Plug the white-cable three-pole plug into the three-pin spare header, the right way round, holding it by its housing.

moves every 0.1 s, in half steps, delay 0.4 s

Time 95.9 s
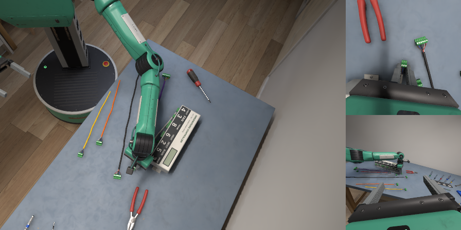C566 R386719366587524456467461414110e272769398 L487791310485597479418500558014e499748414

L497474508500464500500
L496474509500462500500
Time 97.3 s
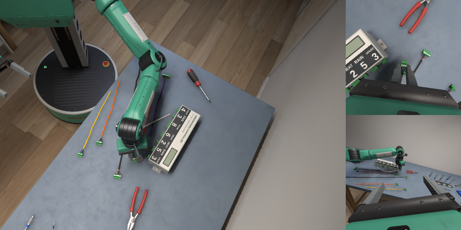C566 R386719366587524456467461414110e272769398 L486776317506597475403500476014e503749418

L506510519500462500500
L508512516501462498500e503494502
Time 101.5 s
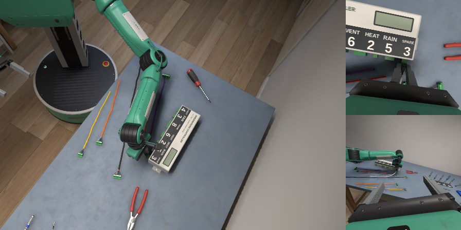C566 R386718366587524456467461414110e272769398 L498786322524596487450500414014e504749419

L502498501499498502500
hold
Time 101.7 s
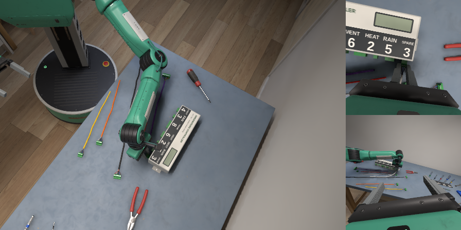C566 R386718366587524456467461414110e272769398 L498786322524596487450501414014e504749419

hold
hold
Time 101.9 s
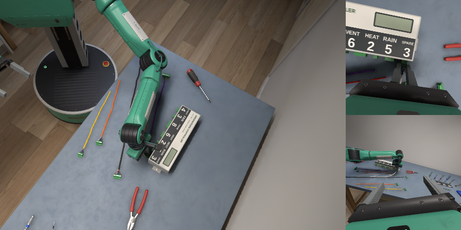C566 R386718366587524456467461414110e272769398 L498786322524596487450501414014e504749419

L500498500500500500500
L499496502500500503500
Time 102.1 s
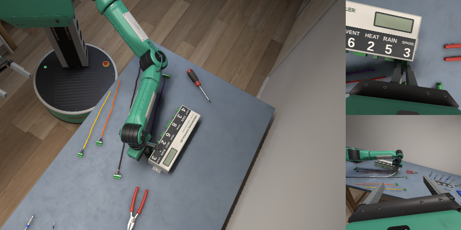C566 R386719366587524456467461414110e272769398 L498786322523596487450501413014e504749419

hold
L496496502500500500500
hold
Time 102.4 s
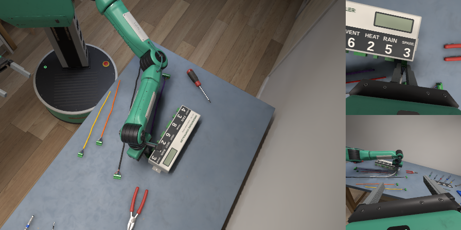C566 R386718366587524456467461414110e272769398 L498786322523596487450501413014e504749419

hold
hold
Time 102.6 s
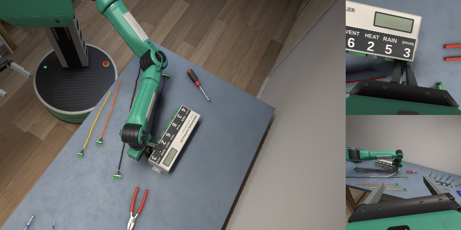C566 R386719366587524456467461414110e272769398 L498785322522597488450500413014e504749419

L498496503500500500516
hold
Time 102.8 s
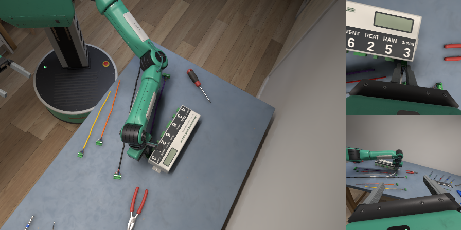C566 R386719366587524456467461414110e272769398 L498785322523597488450501413014e504749419

hold
hold
L496492502
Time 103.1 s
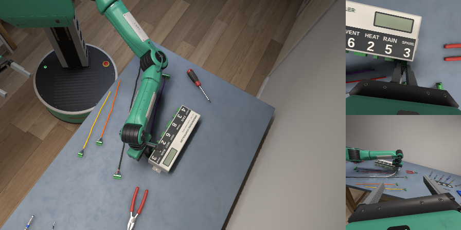C566 R386719366587524456467461414110e272769398 L498785322523597488450501413014e504749419

L494482505
L490468507
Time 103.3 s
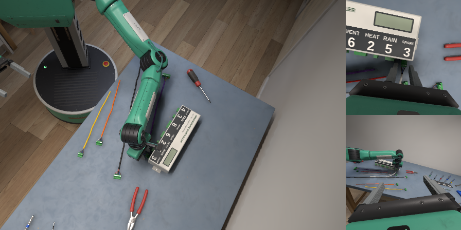C566 R386718366587524456467461414110e272769398 L498785322523597488450501413030e504749419

L486456509
L479440512e507468493
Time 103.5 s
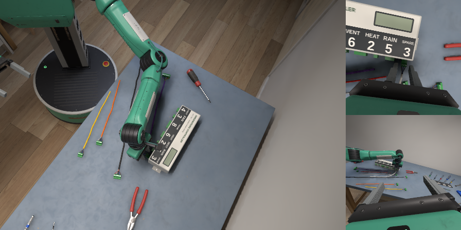C566 R386718366587524456467461414110e272769398 L498785322523597488450501413030e504749419

L475428514e513456492
L470416518e517442493
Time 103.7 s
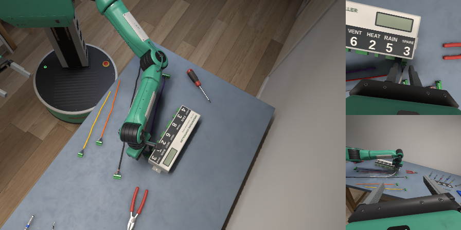C566 R386719366587524456467461414110e272769398 L497783323523597488450501413030e504748419

L465414521e520428492
L466418520e520426497
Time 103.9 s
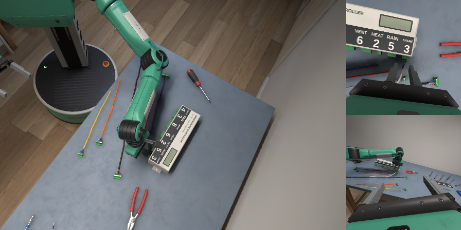C566 R386719366587524456467461414110e272769398 L495778324523597487450500413030e504747419

L470432518e512436494
L478452514e506452495
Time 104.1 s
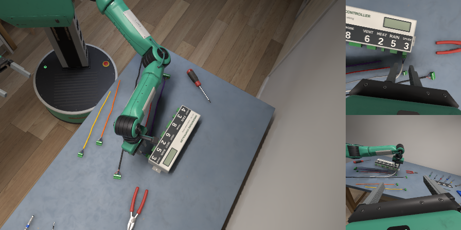C566 R386719366587524456467461414110e272769398 L492770325523597487450500413030e506742418

L486470509e502472497
L494486505e500488497
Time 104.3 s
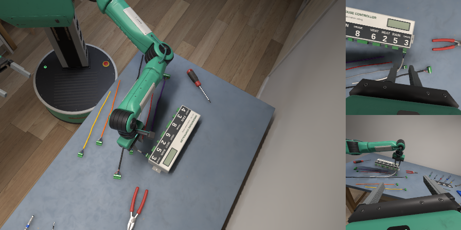C566 R386718366587524456467461414110e272769398 L489761327523597487450501414030e509735418

L498494503
hold
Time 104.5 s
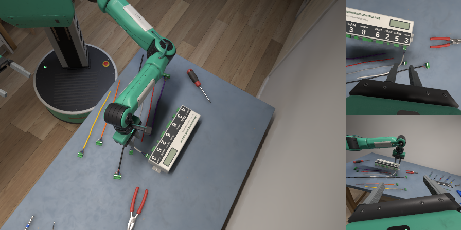C566 R386719366587524456467461414110e272769398 L486755329523597487450501413030e511728417

hold
hold
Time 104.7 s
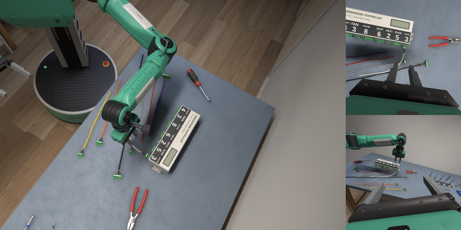C566 R386719366587524456467461414110e272769398 L485753330523597488450501414030e511725417

hold
hold
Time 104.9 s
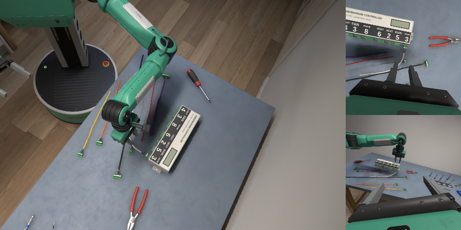C566 R386719366587524456467461414110e272769398 L485753330523597488450501413030e511724417

hold
hold
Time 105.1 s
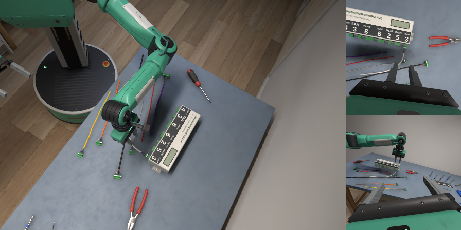C566 R386719366587524456467461414110e272769398 L485753330523597488450501414030e511724417

hold
hold
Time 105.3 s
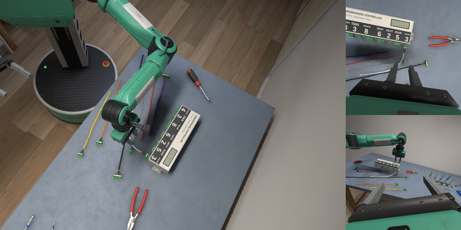C566 R386719366587524456467461414110e272769398 L485753330522597488450501414030e511724417

hold
hold
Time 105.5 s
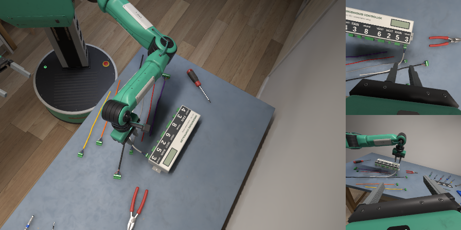C566 R386719366587524456467461414110e272769398 L485753330522597488450501414030e511724417

hold
hold
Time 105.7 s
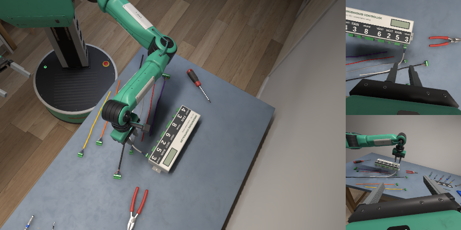C566 R386719366587524456467461414110e272769398 L485753330522597488450501414030e511724417

done
